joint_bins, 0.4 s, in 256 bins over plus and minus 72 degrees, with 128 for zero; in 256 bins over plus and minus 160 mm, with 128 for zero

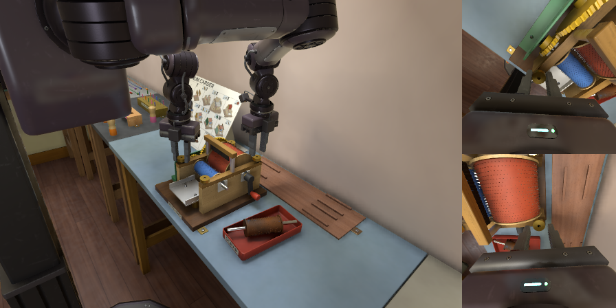R joints 93 16 -115 81 -67 6 -115, 515 -70 1027, 0 0 -100, 100 1 0, 35. L joints 96 18 -124 119 -59 -10 42, 318 63 1001, 0 0 -100, 59 -81 0, 27. Torso joints 916. Base. Camera -41 -611 1444, 55 67 -49, 78 -62 4

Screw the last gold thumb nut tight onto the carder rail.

137 124 115 131 139 137 60 0 135 123 121 129 136 132 53 39 128 128 128 128
